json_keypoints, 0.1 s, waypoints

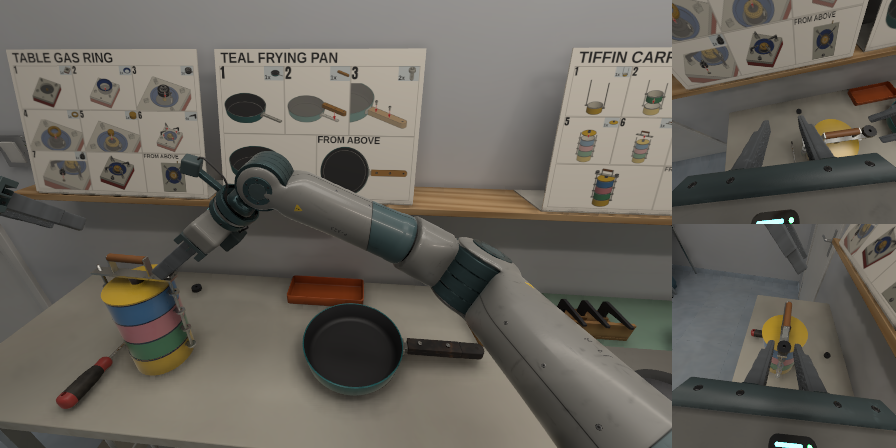R 529 344 260, 3 77 -64, 100 -4 0, 36. L 550 548 325, 70 -5 -72, -7 -100 0, 52. Base. Head 5 28. Camera 145 12 563, 88 8 -47, 9 -100 0
{"right": {"points": [525.5, 252.2, 336.9, 501.4, 345.5, 260.1, 557.1, 343.1, 260.0]}, "left": {"points": [466.4, 553.6, 410.7, 547.6, 511.9, 324.9, 552.3, 583.8, 324.6]}, "base": [0.0, 0.0, 0.000], "head": [0.088, 0.490]}

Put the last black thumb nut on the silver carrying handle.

{"right": {"points": [520.1, 211.7, 379.7, 496.0, 304.4, 302.3, 551.8, 302.1, 302.2]}, "left": {"points": [509.4, 571.5, 366.4, 583.3, 523.1, 277.5, 594.6, 594.3, 277.3]}, "base": [0.1, 0.1, 0.001], "head": [0.094, 0.492]}
